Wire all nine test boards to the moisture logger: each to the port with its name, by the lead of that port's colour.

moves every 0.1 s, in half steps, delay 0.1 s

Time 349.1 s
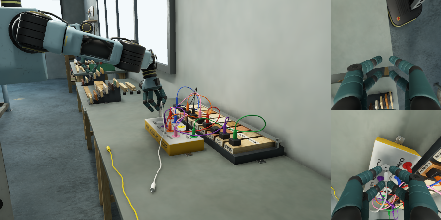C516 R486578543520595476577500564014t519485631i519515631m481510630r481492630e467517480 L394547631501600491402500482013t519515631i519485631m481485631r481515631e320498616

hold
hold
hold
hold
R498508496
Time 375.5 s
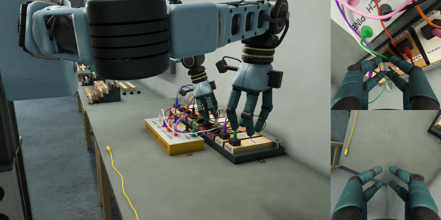C516 R539547392494600506571500570014t519485631i519515631m481515631r481485631e485500338 L538574501530595489534500594013t519515631i519485631m481491630r481509630e455505542

L512498477
L510502483
L503502494
L487502515
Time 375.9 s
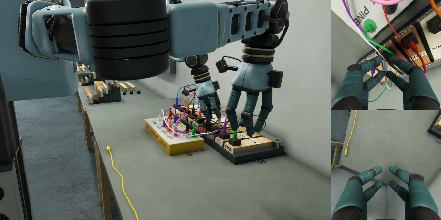C516 R539547392494600506571500570014t519485631i519515631m481515631r481485631e485500338 L541574498530595489534500594013t519515631i519485631m481491630r481509630e457505538

L473500534
L466500545e472492540
L466500545e472490538
L470498539
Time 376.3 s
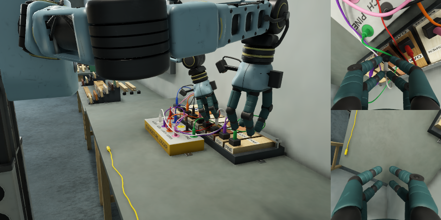C516 R539547392494600506571500570014t519485631i519515631m481515631r481485631e485500338 L538575502530595489534500594013t519515631i519485631m481491630r481509630e454505542

L475498534
L484498523
L491500509
L505500490
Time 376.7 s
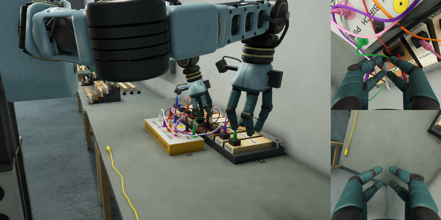C516 R539547392494600506571500570014t519485631i519515631m481515631r481485631e485501338 L534575508530595489534500594014t519515631i519485631m481491630r481509630e450504547

L514498477
L519498468
L519498470
L514500477
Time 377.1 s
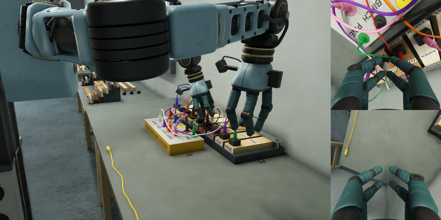C516 R539547392494600506571500570014t519485631i519515631m481515631r481485631e485501338 L536575505530595489534500594014t519515631i519485631m481491630r481509630e452504545

L507498487
hold
hold
L498502500
